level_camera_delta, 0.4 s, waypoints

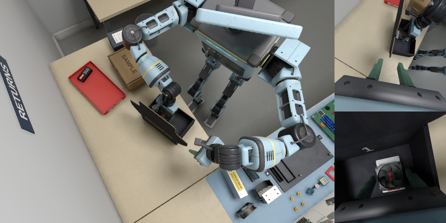R -21 1103 395, -20 95 -23, -77 -1 63, 82. L 118 883 175, -40 85 33, 64 1 77, 40. Base. Camera 1958, 0 94 35, 100 0 0

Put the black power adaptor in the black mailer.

R464420540498496502500 L500500500 B500500500
